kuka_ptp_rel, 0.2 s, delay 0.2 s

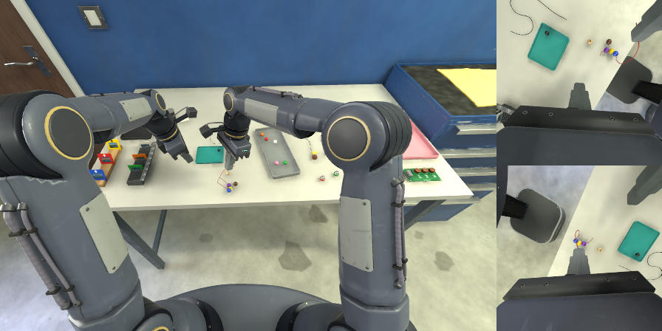R joints -29 50 3 70 -6 71 91, 489 73 130, -13 19 -97, 83 56 0, 0. L joints -20 30 -29 90 10 57 106, 522 208 124, 11 -23 -97, -89 -46 1, 0. Torso joints 493. Camera 50 3 653, 64 1 -76, 2 -100 0

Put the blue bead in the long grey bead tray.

L: PTP_REL {A1 8.95, A2 2.76, A3 7.70, A4 1.04, A5 9.16, A6 -0.11, A7 -15.37}
L: GRIP(19.9)
